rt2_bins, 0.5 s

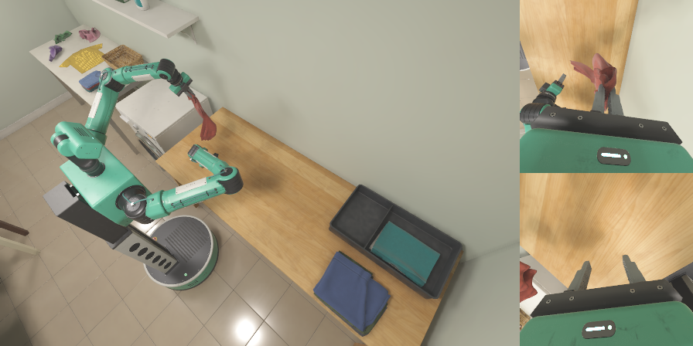R 521 -81 179, 31 18 -93, -62 -71 -34, 60. L 647 60 543, 33 -4 -94, 94 -8 34, 7. Base. Camera 142 -981 1415, 35 41 -84, 66 -75 -8

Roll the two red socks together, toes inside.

0 155 140 140 111 93 166 108 160 129 124 129 130 161 238 128 128 128
